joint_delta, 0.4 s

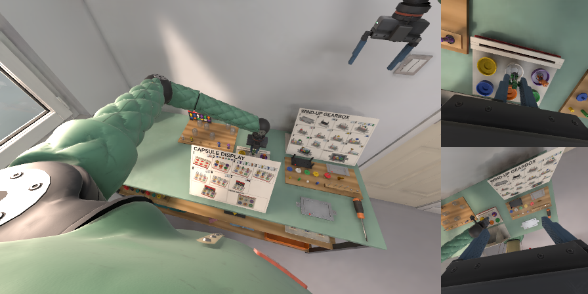R joints 105 44 -93 91 -80 97 -133, 851 -255 593, 0 0 -100, 0 -100 0, 110. L joints 75 29 -108 96 72 -67 83, 722 43 82, 0 0 -100, 16 -99 0, 22. Torso joints 866. Base. Head 22 52. Camera 138 25 837, 56 23 -79, 37 -93 -1

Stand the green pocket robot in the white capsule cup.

R500500500500500500499500 L498498500497499502500490 B500500500
